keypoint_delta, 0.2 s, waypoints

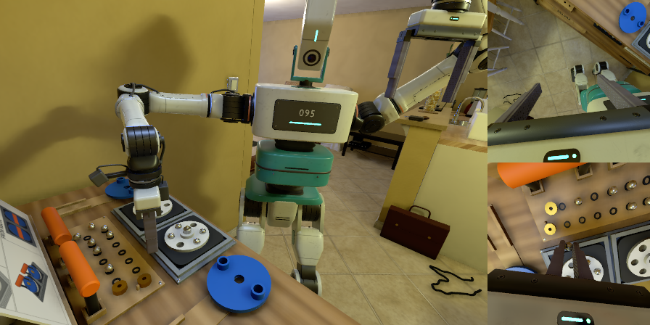R -196 402 441, 0 100 0, -41 0 91, 17. L 419 23 561, 0 100 0, -100 0 3, 128. Base. Camera 1272, 3 37 93, 100 -7 0

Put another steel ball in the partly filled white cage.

R519499516503500507499500491 L500500500 B500500500
